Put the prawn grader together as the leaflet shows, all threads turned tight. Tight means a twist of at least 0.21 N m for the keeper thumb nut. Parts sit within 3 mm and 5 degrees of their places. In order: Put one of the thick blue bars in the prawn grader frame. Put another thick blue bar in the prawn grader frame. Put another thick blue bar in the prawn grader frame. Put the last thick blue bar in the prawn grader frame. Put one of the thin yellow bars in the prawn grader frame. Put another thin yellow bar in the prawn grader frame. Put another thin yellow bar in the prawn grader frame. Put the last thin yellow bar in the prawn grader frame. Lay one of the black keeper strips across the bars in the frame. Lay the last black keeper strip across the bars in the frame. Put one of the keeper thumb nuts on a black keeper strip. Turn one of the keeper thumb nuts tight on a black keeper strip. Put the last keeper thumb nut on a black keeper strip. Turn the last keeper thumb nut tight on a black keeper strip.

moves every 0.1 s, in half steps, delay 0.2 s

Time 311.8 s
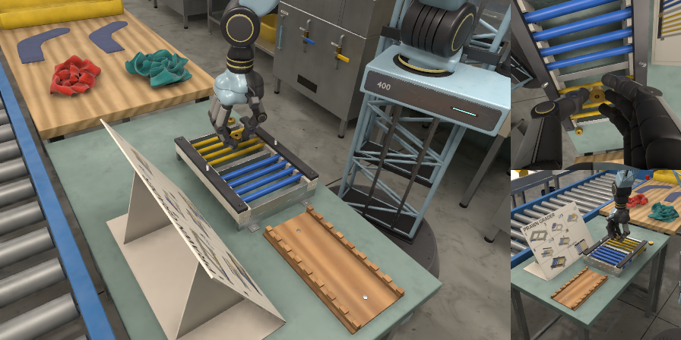C539 R498631449499600500409499459024t500477676i530518677m500525679r470517676e566468452

R517498506500420500500e498490533
R517500506500420500500m500490497
R517500506500420500500t500506498m500491497
R517498506500420500500i500501500
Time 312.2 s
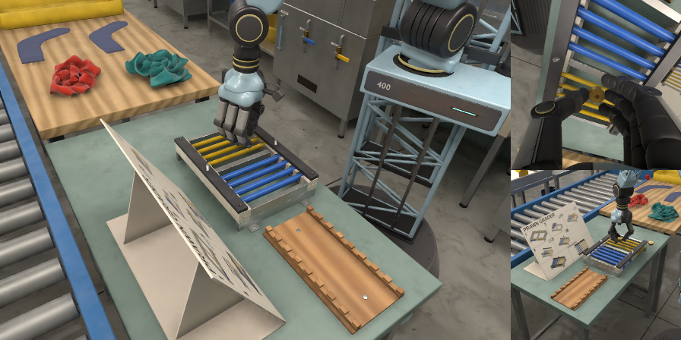C539 R502631450500600500449500414024t500477676i530517677m500524679r470517676e566465460

R517498508500420500500t500505498
R519500506500420498500
R519500506500420498500m500490497
R517500508500418500500t500506498
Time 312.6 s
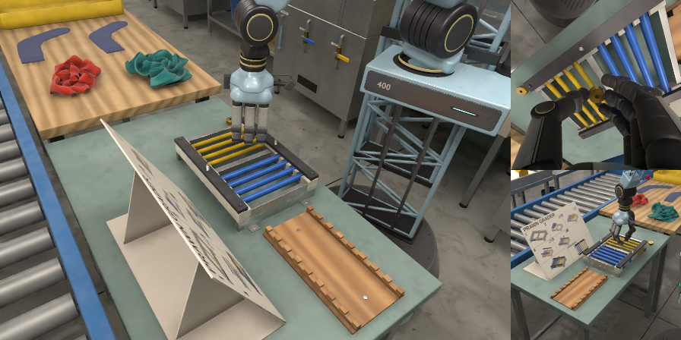C539 R506631452500600500508500400024t500477676i530518677m500524679r470517676e565463467

R519500508500418500500t500507498i500499500m500489497
R521500507500420500500t500508498r500499500
R521500507500420500500
R521498507500420500500e501494526
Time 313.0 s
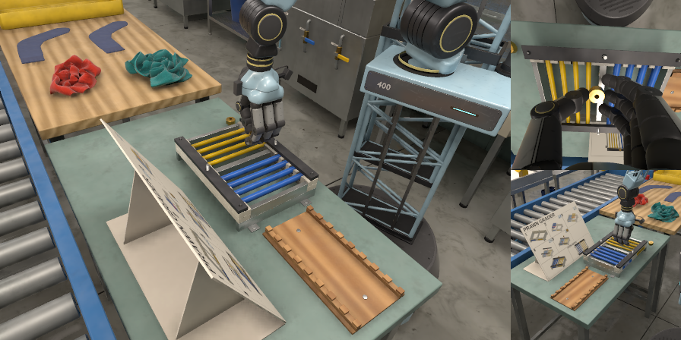C539 R510631453500600500569500428024t500477676i530518677m500524679r470517676e564461477

R521500507500420500500t500506498m500491497e503494524
R523500507500420500500t500504498i500501500r500501500
R525500509500420500500t500503499m500492497r500502501
R530500510500426500500i500502501m500492498
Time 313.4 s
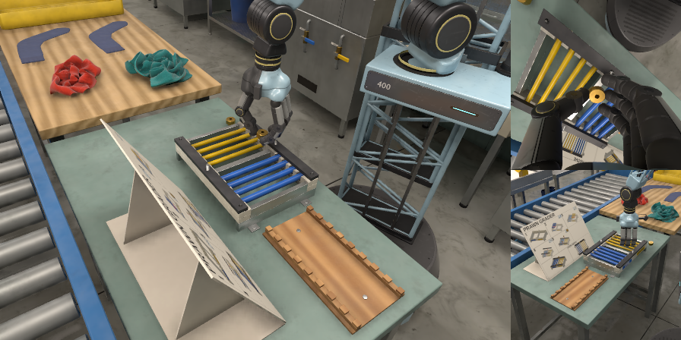C539 R514631455500600500596500473024t500477676i530517677m500525679r470516676e565461481

R534500512500438500500t500505498i500501500m500491497
R534504512500464498500t500507498i500499500m500490497r500499500
R527508508t500506498e500500516
R515506504i500499500e498502512
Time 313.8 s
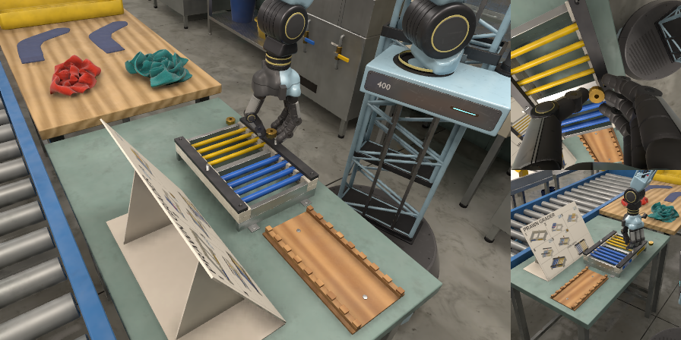C539 R521631457500600500596500527025t500476676i530519677m500524679r470518677e566459487

R504502501500500500500e499500506
Rt500505499i500501500m500492498r500501500e498500502
hold
R500500502
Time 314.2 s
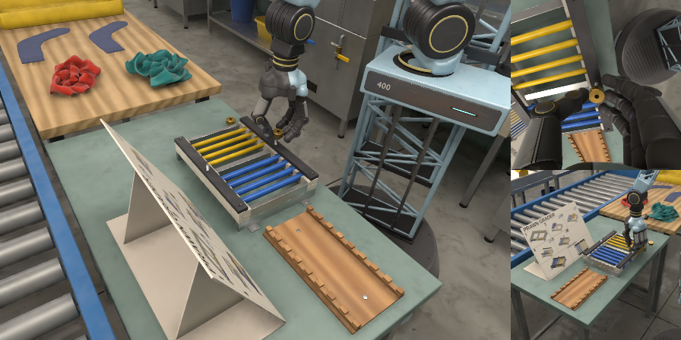C539 R524632458500600500595500532024t500476676i530517677m500524679r470517677e566459489

R499500504t500504499
R497500506502500500500m500492498r500501500
R497502504i500501500m500493498
R498506502
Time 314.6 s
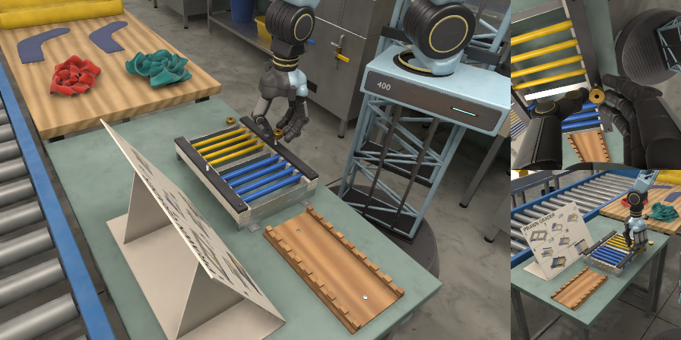C539 R524632458500600500595500532025t500476676i530518677m500524679r470518677e565459490

R500508500
R500506500m500492498
R500506500m500491497
hold
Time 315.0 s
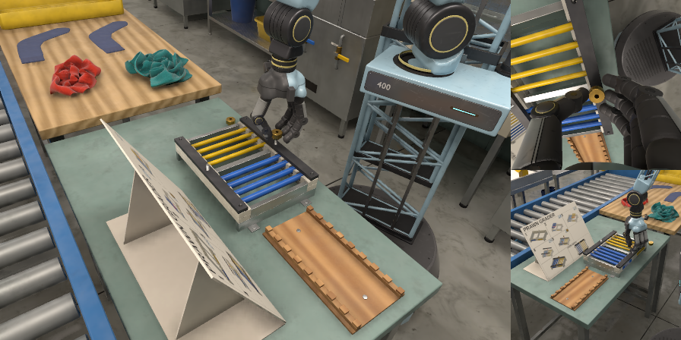C539 R524633459500600501595499532025t500476676i530519677m500524679r470518677e564460489

R500506500
R500506500t500505498i500499500
R500508500
R500506500
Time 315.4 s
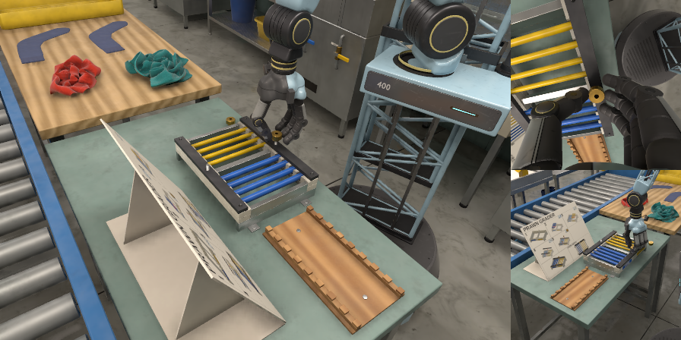C539 R524635459500600501595499532025t500476676i530519677m500524679r470518677e563461488

R500506500r500499500
R500508500t500506498
R500508500m500491497
hold
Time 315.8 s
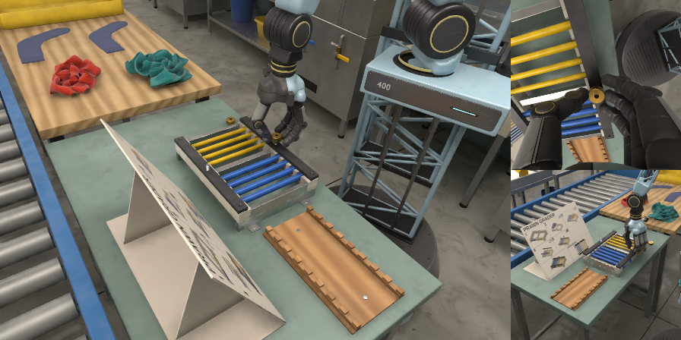C539 R524636459500600501595499532025t500476676i530518677m500524679r470518677e562462488

Ri500499500
Rt500507498m500490497
hold
Rr500499500
R500504502500508500500m500491498
R500504502500548500500
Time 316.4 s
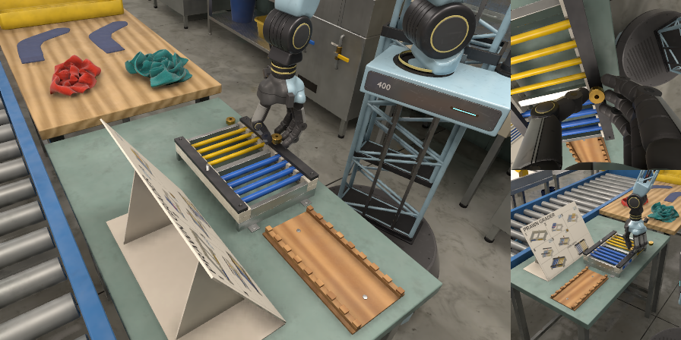C539 R524637459500600501595499532024t500477676i530518677m500524678r470517677e561462487

R503502504500590502500
R503502504500612502500t500505499m500492498r500501500
R503502504500616500500i500501500
R504502503500618500500
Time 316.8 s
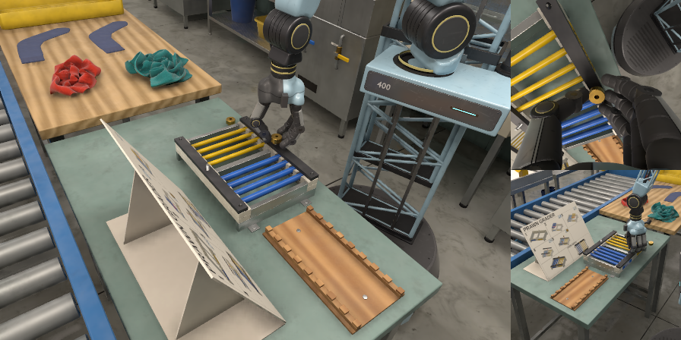C539 R524637459500600501600500499024t500477676i530517677m500524678r470517677e562462484

R504502501500618500500
R504502501500616500500t500505499
R506502501500616500500e516502451
R506502499500616500500
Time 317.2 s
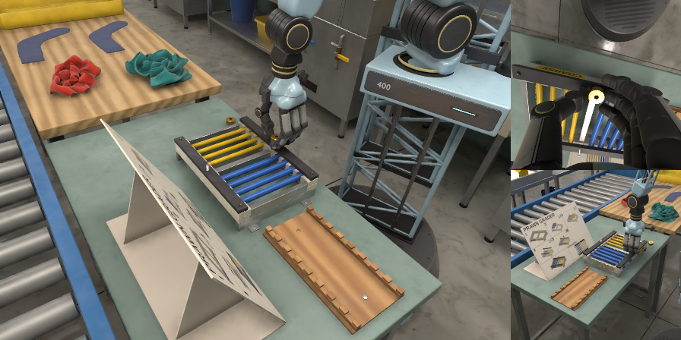C539 R524637459500600500564500423025t500476676i530518677m500524678r470518677e565461476

R506502499500616500500t500504499
R506502499500616500500m500493498
R506502497500616500500i500501500r500501500
R504502497500618500500
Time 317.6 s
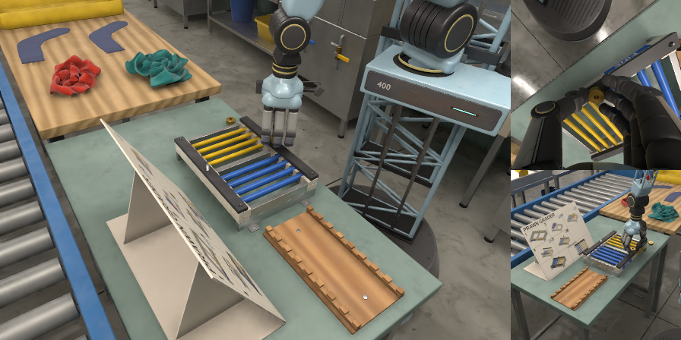C539 R524637459500600500484500401025t500476676i530518677m500524678r470518677e569461467

R504502497500616500500
R502502498500614500500e519512443
R501502496500612500500i500499500
R501502496500612500500r500499500
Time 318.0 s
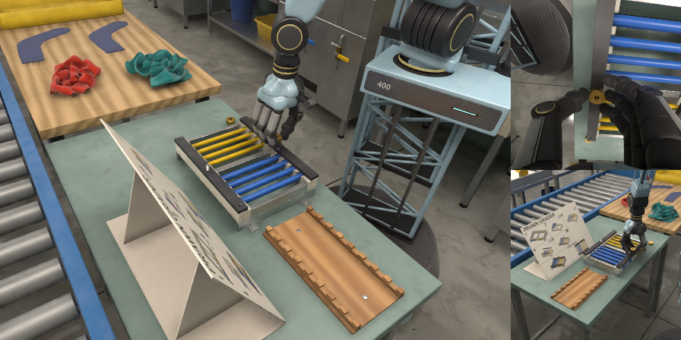C539 R525637459500600500415500447025t500476676i530519677m500525678r470518677e572462458

R500502498500610500500
R500502498500608500500
R500502498500608500500
R500500500500606500500i500501500r500501500
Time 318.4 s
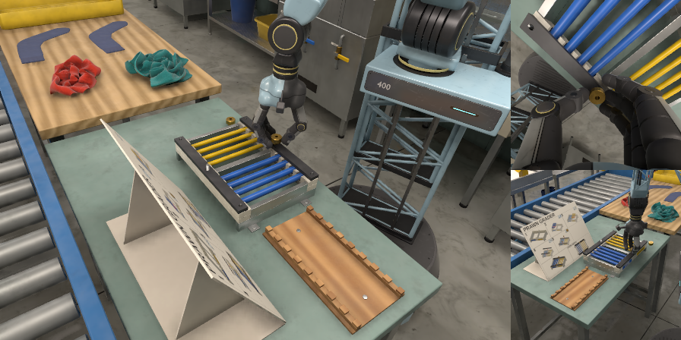C539 R525637458500600500404500526025t500477676i530518677m500525678r470518677e576465447

R500502500500604500500t500503499
R500502500500602500500m500493498e520528441
R500500500500598500500m500492498
R500500500500596500500t500505498m500491498
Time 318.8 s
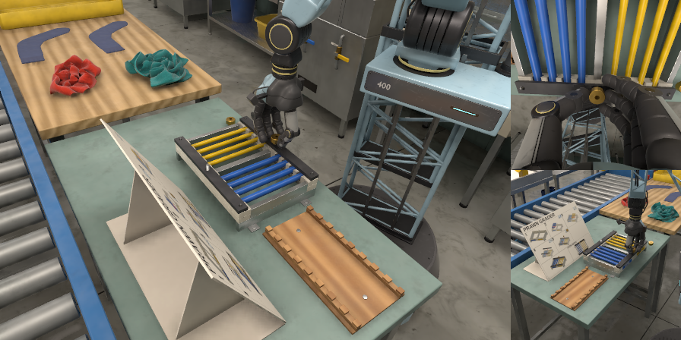C539 R524637458500600500450500587025t500477676i530519677m500525678r470518677e580469436

R500502502500598500500i500499500r500499500
R500502502500598500500m500490498
R502500500500596502500t500506498
R502500502500594502500t500507498i500499500r500499500e517534449
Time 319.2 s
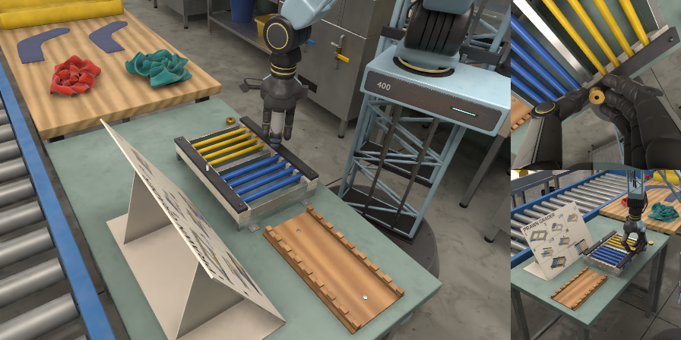C539 R524637459500600500520499598025t500476676i530519677m500525678r470518677e583475425

R502500502500586500500m500492498
R500502500500554500500t500506498
R502500500498520500500
R502500500498504500500t500505498i500501500m500493498r500501500
